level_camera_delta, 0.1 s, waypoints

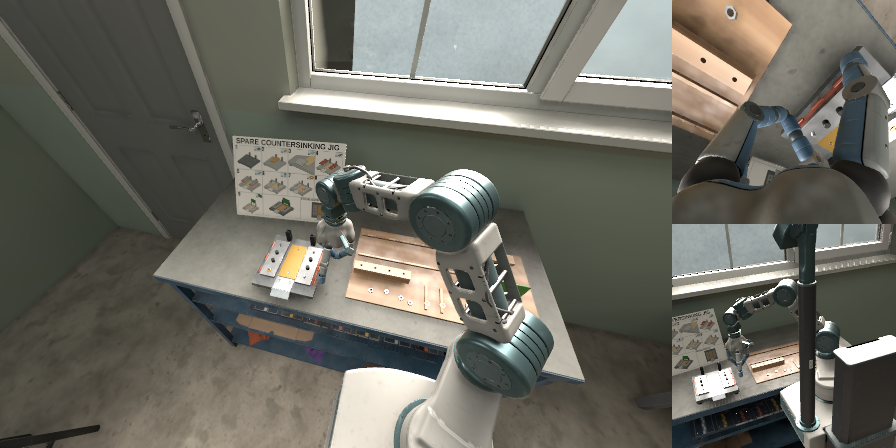R -1 644 455, 1 100 0, -92 1 40, 0, tips 0 -8 157, 98 0 156, 0 8 157, -97 0 155. Base. Camera 728, 0 74 67, 100 0 0

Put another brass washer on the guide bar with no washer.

R454498522500496500500t500508496i500500500m500486492r500500500 B500500500
